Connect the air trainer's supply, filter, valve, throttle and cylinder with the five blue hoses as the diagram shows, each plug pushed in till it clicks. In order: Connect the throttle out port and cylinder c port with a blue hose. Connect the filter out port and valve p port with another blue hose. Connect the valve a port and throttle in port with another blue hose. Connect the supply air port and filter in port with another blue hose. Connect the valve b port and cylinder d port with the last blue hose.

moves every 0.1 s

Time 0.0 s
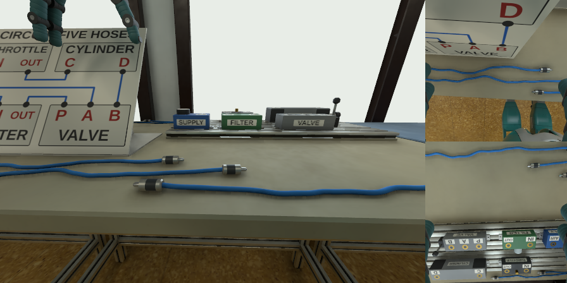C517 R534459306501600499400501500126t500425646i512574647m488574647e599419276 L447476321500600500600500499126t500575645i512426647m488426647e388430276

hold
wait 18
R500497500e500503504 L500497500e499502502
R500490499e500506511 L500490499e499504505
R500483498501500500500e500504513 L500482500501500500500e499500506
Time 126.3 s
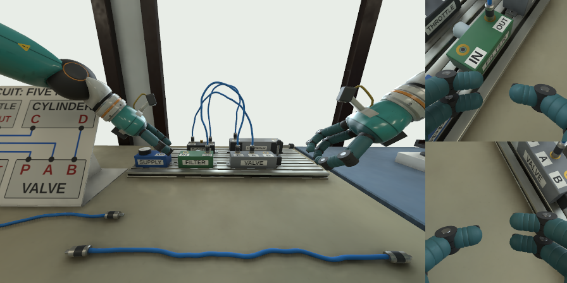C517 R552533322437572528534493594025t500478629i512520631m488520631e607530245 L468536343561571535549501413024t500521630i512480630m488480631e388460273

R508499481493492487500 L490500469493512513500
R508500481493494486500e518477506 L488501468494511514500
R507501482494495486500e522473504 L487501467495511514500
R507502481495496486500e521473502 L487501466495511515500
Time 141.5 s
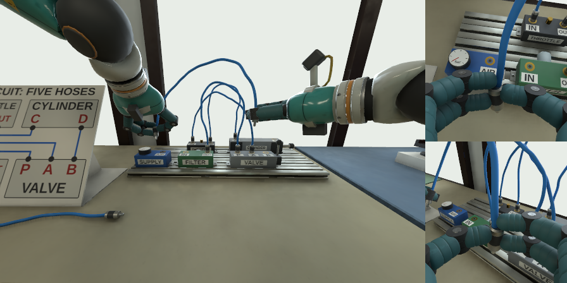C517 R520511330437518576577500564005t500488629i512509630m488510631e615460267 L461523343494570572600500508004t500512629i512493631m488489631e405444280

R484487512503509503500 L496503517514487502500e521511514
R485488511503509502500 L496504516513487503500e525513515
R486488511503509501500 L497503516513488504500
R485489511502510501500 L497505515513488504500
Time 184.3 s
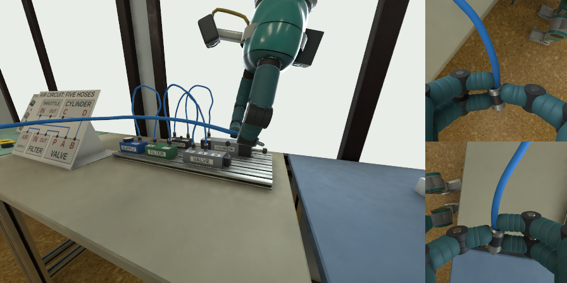C517 R508517294479598503513500599005t500488628i512508630m488511631e574414267 L409517285521598506530500405005t500512629i512491630m488489631e362449216

hold
hold
hold
hold
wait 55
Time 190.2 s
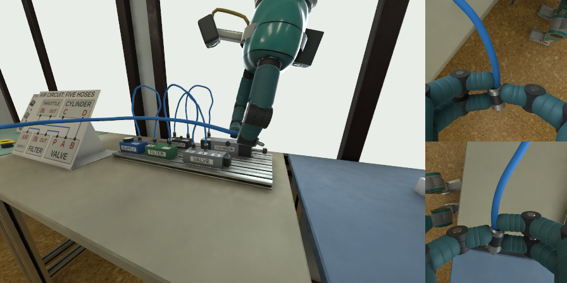C517 R508517294479598503513500599005t500488628i512508630m488511631e574414267 L409517285521598506530500405005t500512629i512491630m488489631e362449216

hold
hold
hold
hold
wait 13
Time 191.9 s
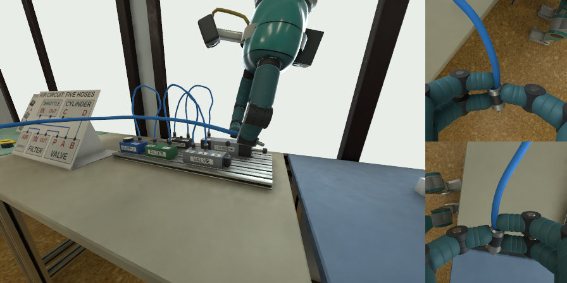C517 R508517294479598503513500599005t500488628i512508630m488511631e574414267 L409517285521598506530500405005t500512629i512491630m488489631e362449216

hold
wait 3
R502502507500503502500 L506503507501501496500
R505505516501505505500 L513507514503501491500
R507508525502508509500 L521510523504498487500
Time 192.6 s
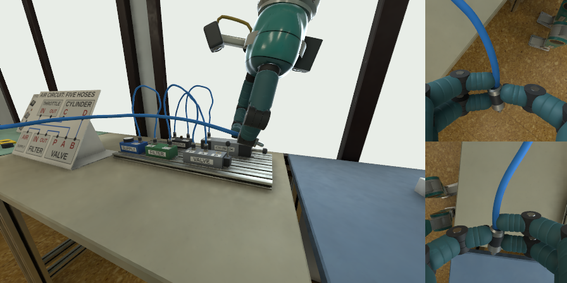C517 R509517296477597504516500599005t500488628i512508630m488511631e577416268 L411518288525597507529500404005t500512629i512491630m488489631e363449218

R508509530503510512500 L527510530505495484500
R507509533504511513500 L531510533506493484500
R506508534505511513500 L533510533506492484500
R506507534505510514500e515515505 L534508534507492483500
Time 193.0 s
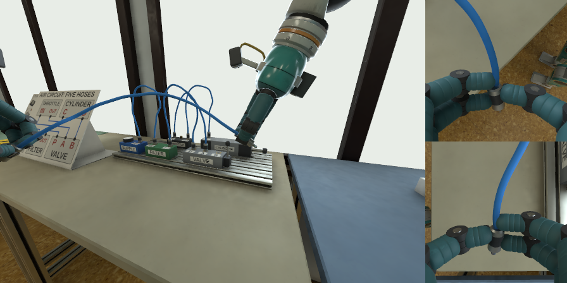C517 R511521310461591513531500595005t500488628i512508630m488511631e585423271 L424523301545588517537500407005t500512629i512491630m488489631e364450229

R505507535506510514500e514517506 L534507535508492484500
R504507536507510514500 L535505537508491485500e507507529
R503506536508510514500 L537503537508491485500e511507532
R503502538509509514500 L537499538509491485500
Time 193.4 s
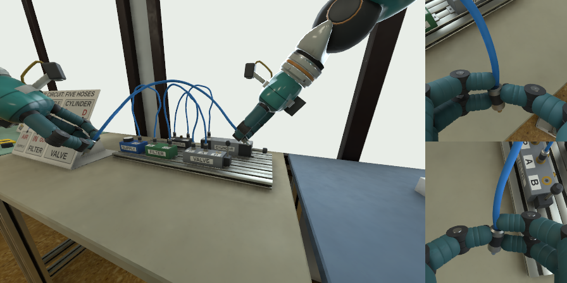C517 R512523328444577530547500588005t500488628i512508630m488511631e590432274 L441525320562570535549500413005t500512629i512491630m488489631e367453242

R503506537508509514500 L537501537508490486500
R503503539510509514500 L539498537508490487500
R504501538510508514500 L541496536509489488500
R506501537510507513500 L541497533509487489500
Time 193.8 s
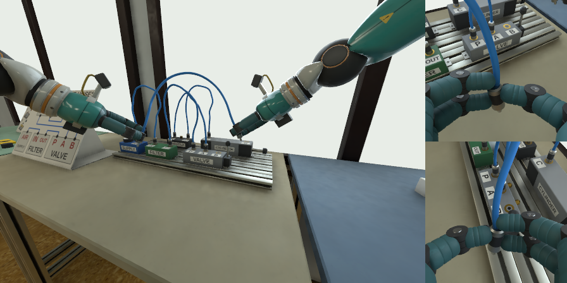C517 R513525346435559547558500581005t500488628i512508630m488511631e596446278 L458525336567552553562499421005t500512629i512491630m488489631e374458257

R509500537510508512500 L541495531509486489500e535495540
R510500534510507511500 L539495528509485490500e537498538
R510500531509506510500 L536498524509485492500
R512500529508506509500 L535499520509484494500
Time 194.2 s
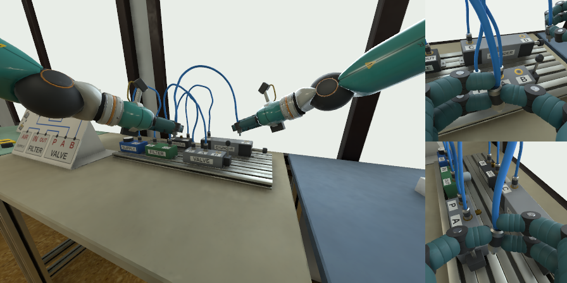C517 R516524362432541561567500574005t500488628i512508630m488511631e601463279 L475523349560535572577499436005t500512629i512491630m488489631e390457274

R512499527508506508500 L533499518509483494500
R512502523507506507500 L530502515508483495500
R511502521507505506500 L527503513507483496500
R510502519506504506500 L525504512506482497500
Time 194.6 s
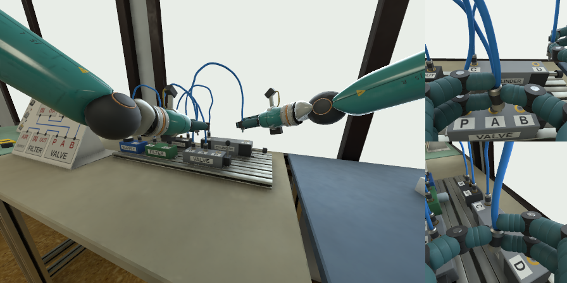C517 R521524373434526570573500569005t500488628i512508630m488511631e602476279 L487522357541521589591500458005t500512629i512491630m488489631e409462286

R510503517505504505500 L523506510506481498500
R508503515505503504500 L520506508505481499500
R507504513505503504500 L517507507505481499500
R507505511505503503500 L514508506504481499500
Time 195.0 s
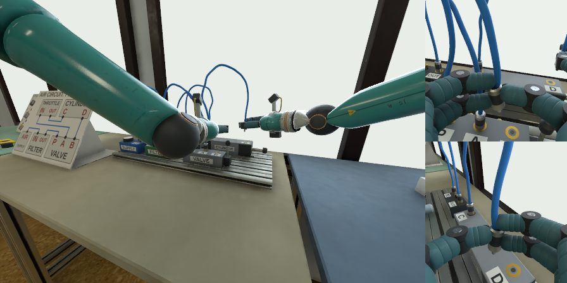C517 R525525380436516575576500565005t500488628i512508630m488511631e600483280 L496525361515512598599500485005t500512629i512491630m488489631e428472292

R506506509504502503500 L513510504503482499500
R505505508503501503500 L511509504503482500500
R503507506502501502500 L509511503502481501500
R502507503502501501500 L506510502501483500500
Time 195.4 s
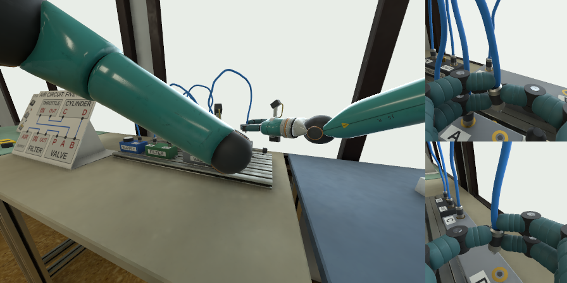C517 R527527384437510577578500563005t500488628i512508630m488511631e597486281 L500529363487508599599500513005t500512629i512491630m488489631e446483292

R501506502502501501500 L504510500501485500500
R501504502 L502507500501488500500
R500503501501500501500 L502506500500492500500
R501502500 L501503501500496500500
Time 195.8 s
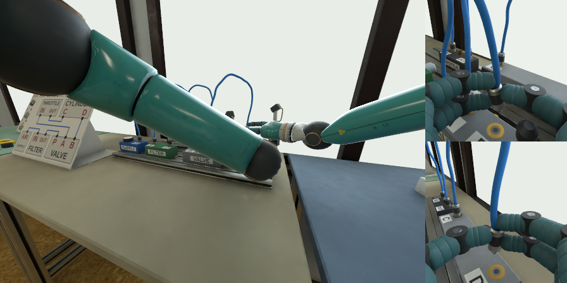C517 R527529384438507578578500563005t500488628i512508630m488511631e595489281 L501532363469507595595500531005t500512629i512491630m488489631e457490289

L500501500
hold
hold
hold
hold
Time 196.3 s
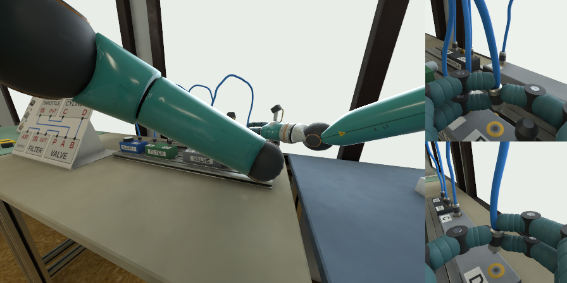C517 R528530384438507578578500563005t500488628i512508630m488511631e595489281 L501533363468507594595500532005t500512629i512491630m488489631e458490289

hold
hold
hold
hold
hold
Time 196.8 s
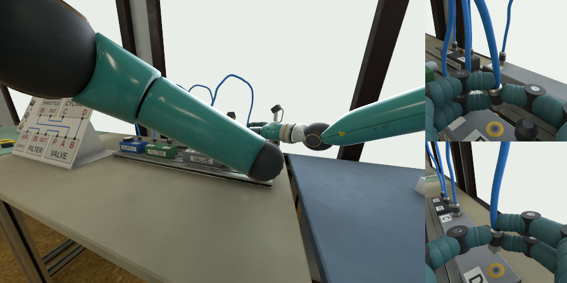C517 R528530384438507578578500563004t500488628i512508630m488511631e595489281 L501533363468507594595500532005t500512629i512491630m488489631e458490289

hold
hold
hold
hold
hold
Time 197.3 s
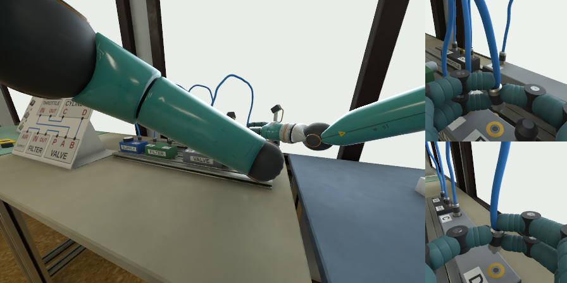C517 R528530384438507578578500563004t500488628i512508630m488511631e595489281 L501533363468507594595500532005t500512629i512491630m488489631e458490289

hold
hold
hold
hold
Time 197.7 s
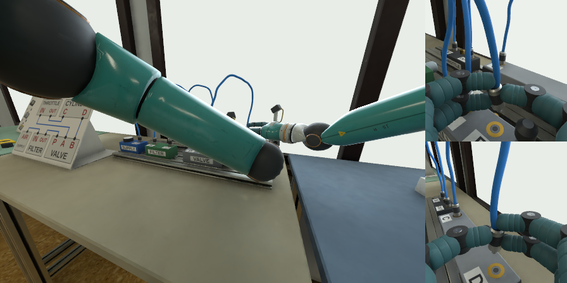C517 R528530384438507578578500563004t500488628i512508630m488511631e595489281 L501533363468507594595500532005t500512629i512491630m488489631e458490289

hold
hold
hold
hold
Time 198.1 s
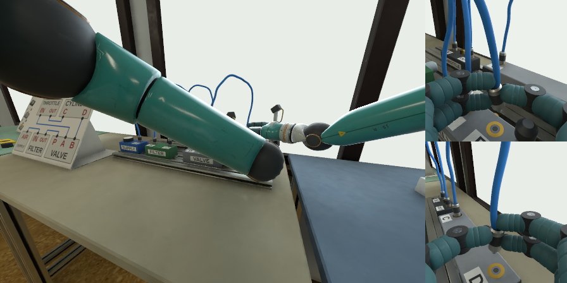C517 R528530384438507578578500563004t500488628i512508630m488511631e595489281 L501533363468507594595500532005t500512629i512491630m488489631e458490289

hold
hold
hold
hold
hold
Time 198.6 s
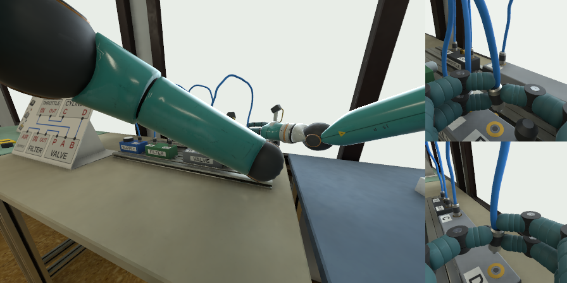C517 R528530384438507578578500563004t500488628i512508630m488511631e595489281 L501533363468507594595500532005t500512629i512491630m488489631e458490289

hold
hold
hold
hold
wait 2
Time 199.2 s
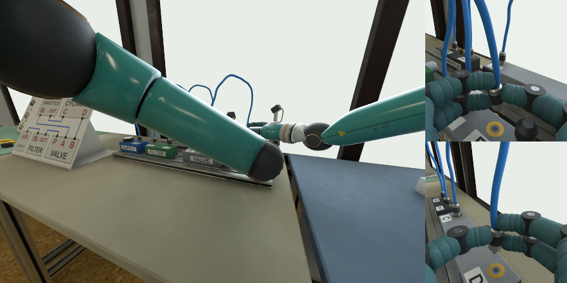C517 R528530384438507578578500563004t500488628i512508630m488511631e595489281 L501533363468507594595500532005t500512629i512491630m488489631e458490289

hold
hold
hold
hold
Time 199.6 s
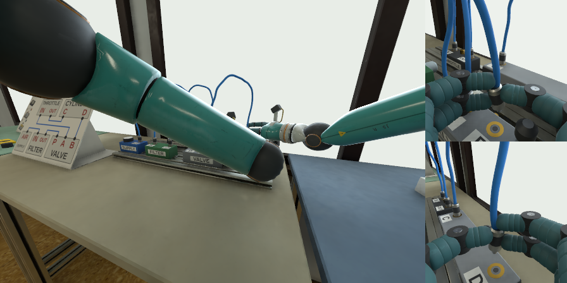C517 R528530384438507578578500563004t500488628i512508630m488511631e595489281 L501533363468507594595500532005t500512629i512491629m488489631e458490289

hold
hold
hold
hold
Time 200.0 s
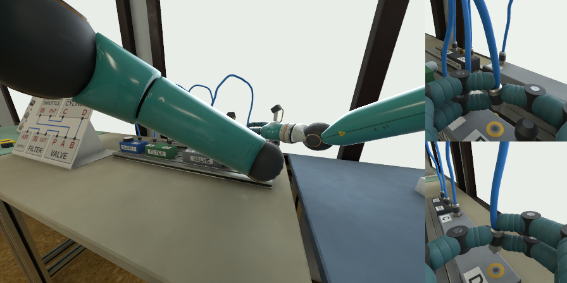C517 R528530384438507578578500563004t500488628i512508630m488511631e595489281 L501533363468507594595500532005t500512629i512491629m488489631e458490289

hold
hold
hold
hold
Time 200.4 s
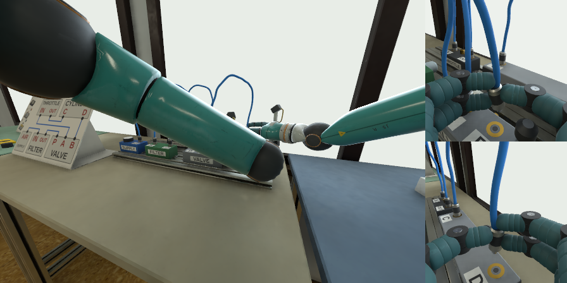C517 R528530384438507578578500563004t500488628i512508630m488511631e595489281 L501533363468507594595500532005t500512629i512491629m488489631e458490289

hold
hold
hold
hold
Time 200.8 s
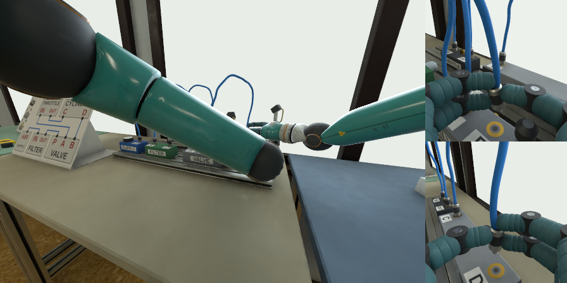C517 R528530384438507578578500563004t500488628i512508630m488511631e595489281 L501533363468507594595500532005t500512629i512491630m488489631e458490289

hold
hold
hold
hold
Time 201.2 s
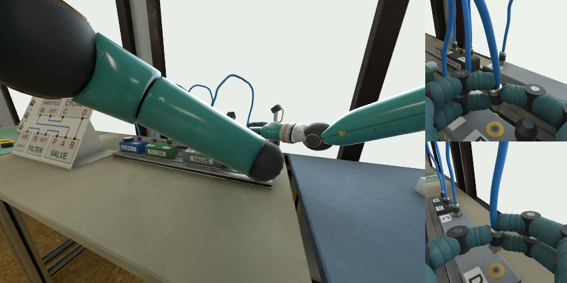C517 R528530384438507578578500563004t500488628i512508630m488511631e595489281 L501533363468507594595500532005t500512629i512491630m488489631e458490289

hold
hold
hold
hold
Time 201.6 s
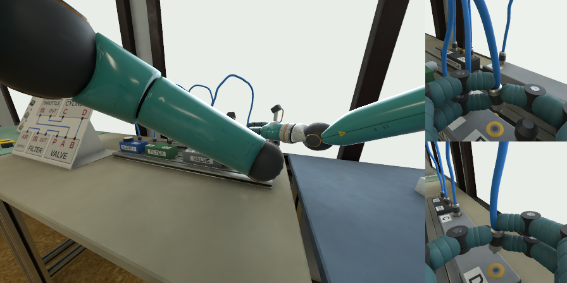C517 R528530384438507578578500563004t500488628i512508630m488511631e595489281 L501533363468507594595500532005t500512629i512491630m488489631e458490289

hold
hold
R500501499500500499500 L501501500499500501500
R501504497500500496500 L502504496496500506500
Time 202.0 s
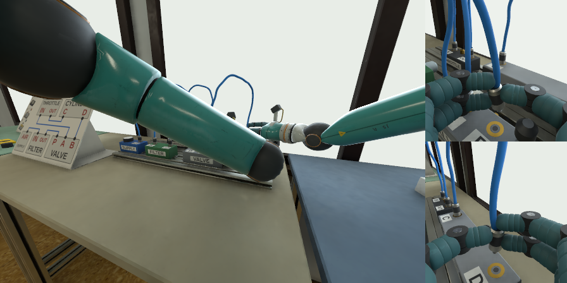C517 R528530384438507578578500563004t500488628i512508630m488511631e596489281 L501533363468507594595500532005t500512629i512491629m488489631e458490289

R502508495500500492500 L504507493493500510500
R502508495499500490500 L503507495492499512500
R501507497499500491500 L502506498493499511500
R499505500500500495500 L500505501495500507500
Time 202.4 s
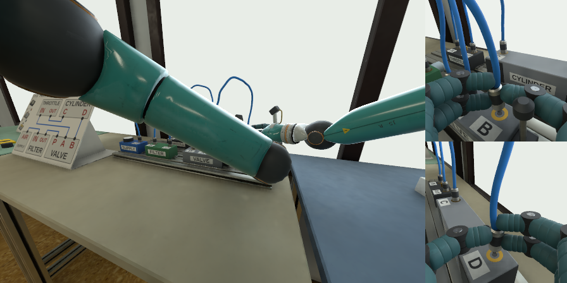C517 R528533382439515578577490563004t500488628i512508630m488511631e597488280 L502536361465512593593519532005t500512629i512491630m488489631e461490288

R497505502 L499505503
R497505503 L498504504
R499505503 L499505503
R500504502 L500505501
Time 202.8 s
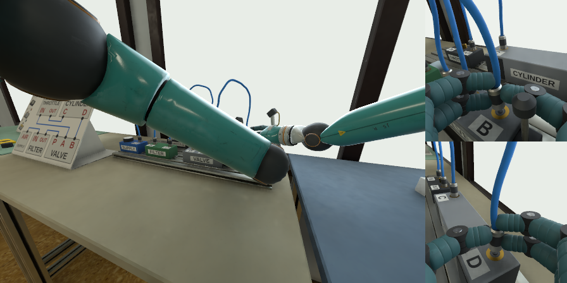C517 R528535383439516578577489563004t500488629i512508630m488511631e596489281 L502538362465513593592522531005t500512629i512491630m488489631e461491288

R499505500 L500505500
R500505500 L499505501
R500505500
L500504500
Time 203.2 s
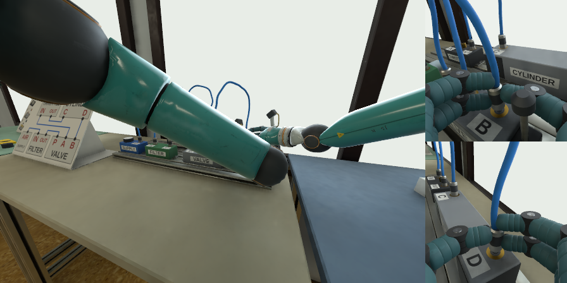C517 R527536383439515578577489563005t500488628i512508630m488511631e595490282 L502538363465513593592522532005t500512629i512491630m488489631e462492288

hold
hold
hold
L499507500
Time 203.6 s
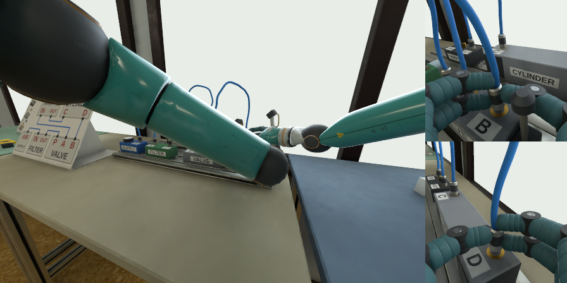C517 R527536383439516578577489563005t500488628i512508630m488511631e595490282 L502538363465513593592522532005t500512629i512491630m488489631e462492288

L499509500
L500509500
L500510500
L500510500
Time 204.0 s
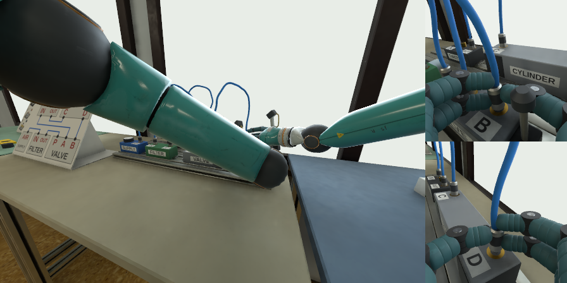C517 R527536383439516578577489563005t500488628i512508630m488511631e595490282 L502539363465512593592521532005t500512629i512491630m488489631e462492288

L500511500
hold
L499508500
L499509500
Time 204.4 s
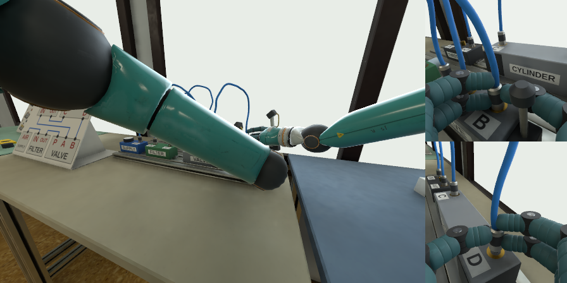C517 R527536383439516578577489563005t500488628i512508630m488511631e595490282 L502540363465512593592522532005t500512629i512491630m488489631e462493288

L499510500
hold
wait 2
R500505501
R500508501
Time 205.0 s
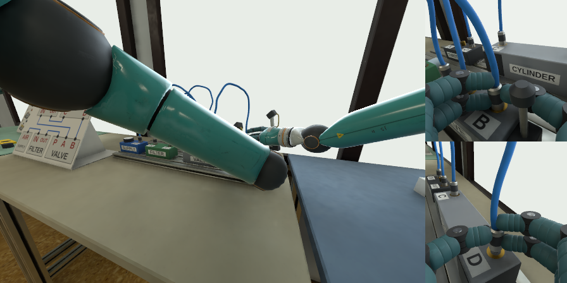C517 R527536384439515578577489563005t500488628i512508630m488511631e595490282 L502540363465512593592521532005t500512629i512491630m488489631e462493288

R500511501
R500512500499500499500
R500513500
R500513501
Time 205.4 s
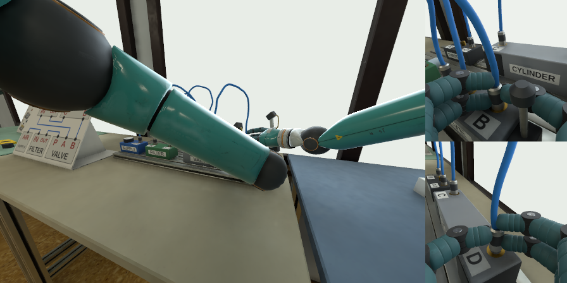C516 R527536384439515578577488562005t500488628i512508630m488511631e594491282 L502540363465512593592521532005t500512629i512491630m488489631e462493288

R500514500
R500515500
hold
R500512500
R500513500
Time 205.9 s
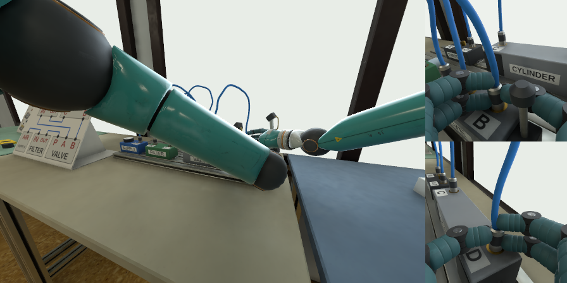C516 R527538384439515578577488562005t500488628i512508630m488511631e594491282 L502540363465512593592521532005t500512629i512491630m488489631e462493288

hold
hold
R500510500 L499507500
R500507500 L499504500
R500505500 L499502500
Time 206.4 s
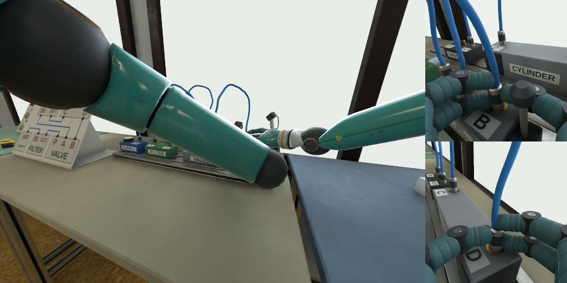C517 R527537384439516578577489563005t500488628i512508630m488511631e594491282 L502540363465513593592522531005t500512629i512491630m488489631e462493288

R500503500 L499501500
hold
L499501500
hold
Lt500490494i500507496m500510495
Ri500492496
Rt500506496i500496497m500493496 Lt500496497i500501498m500504497
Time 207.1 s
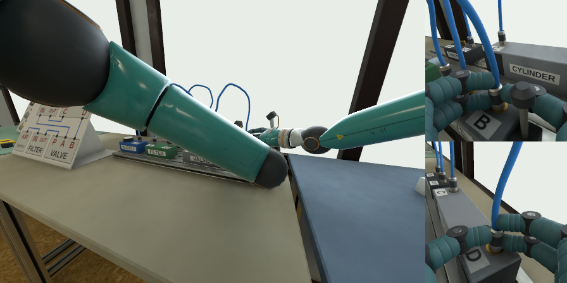C517 R527537383439516578577488563005t500488629i512508630m488511631e595491281 L502540362465513593592522531005t500512629i512491630m488490631e462492288

Rt500498500i500505500m500502499 Lt500507499i500490500m500492499
Rt500492501i500511501m500508500 Lt500515501i500483501m500484500
Rt500491501i500511500m500509499 L500501500500500500500t500516501i500483501m500482500
R499503500t500491501i500510500m500509499 Lm500488501
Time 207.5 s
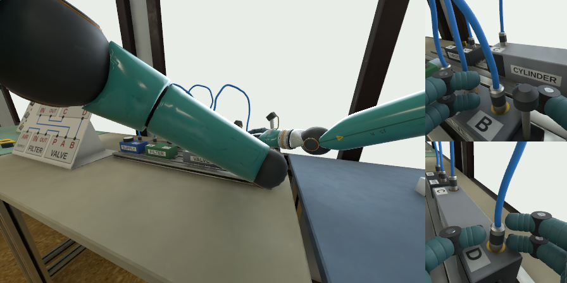C517 R527538383439516578577488563020t500481629i512518630m488518630e595491281 L501539362465512593592522532034t500526630i512476631m488475631e462492288

Rt500496500i500504500m500504500 L501503500t500505500i500495500m500495500
Rt500499500
Rt500501500
Rm500499500
R501501498 L500500499
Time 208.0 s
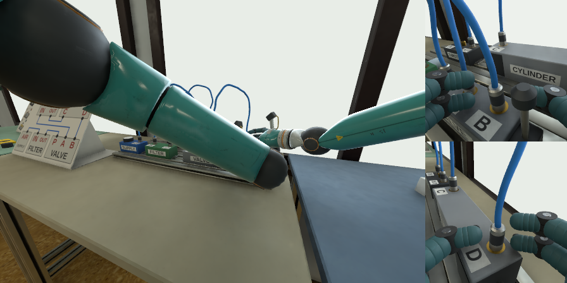C517 R527538383439516578577488563025t500478629i512520630m488521631e595491281 L502540363465513593592522532039t500529629i512473631m488473631e462492287

R507496492 L500494499
R514489484499500500500 L500485500
R520482477498500499500 L501475499
R522478473497499497500 L502466497499500499500e495470506
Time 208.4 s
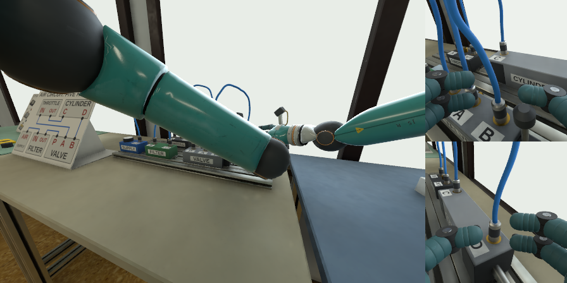C517 R532534378439517578577489563024t500479629i512520630m488520631e604487276 L502535362465513593592522532039t500529629i512473631m488473631e460487289

R517472474495498496500 L504463490496500499500e499455505
R511469476495498496500 L506464481494500498500e504447502
R510473479495498496500 L510475469492500497500e509451498
R512476483495499496500 L513486461491500497500e514458494
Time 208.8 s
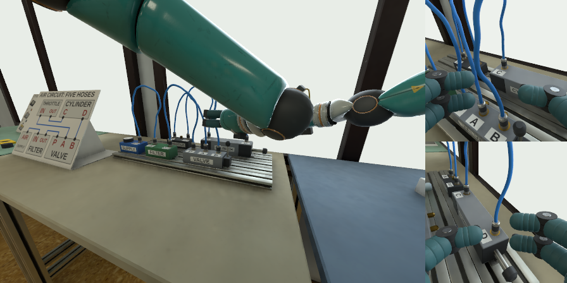C517 R540520366439526575575488565024t500479629i512520630m488520631e615473268 L505518354467521592593521529039t500529629i512473631m488473631e461467290

R512484487495500497500 L513494461491499498500e517466491
R510490492496501497500 L511497465492499498500e517473490
R506497495496501497500 L509500473494499499500e513483492
R503499498497501498500 L506500481496499499500e510489494
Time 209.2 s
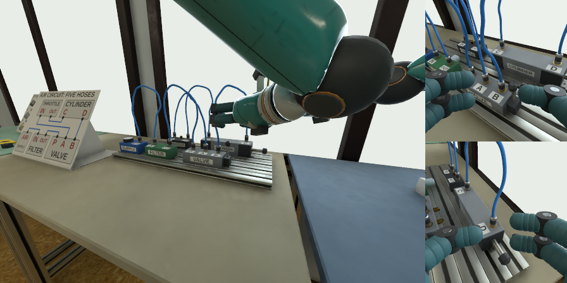C517 R544515362441534574575489565024t500479629i512520630m488520631e617462265 L509516339467531589594521527039t500529629i512473631m488473631e468454286

R502501499498501498500 L504500490e506494496
R501500500
L500501500500500500500
hold
